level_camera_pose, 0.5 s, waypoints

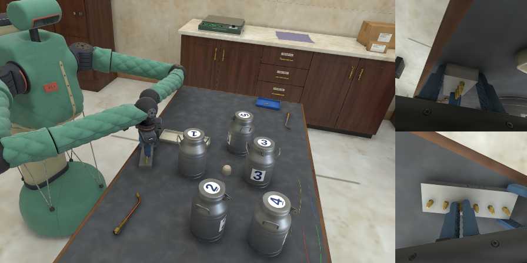R -158 727 957, 0 100 0, -39 0 92, 7. L -168 744 1039, 4 79 -61, 100 0 7, 50. Base. Camera 1563, 4 54 84, 100 -7 0
R461682489500600500461500592007 L458686510504579439600500507050 B500500500

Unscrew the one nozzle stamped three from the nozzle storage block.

R460682489500600500464500593022 L458686510504579439600500507040
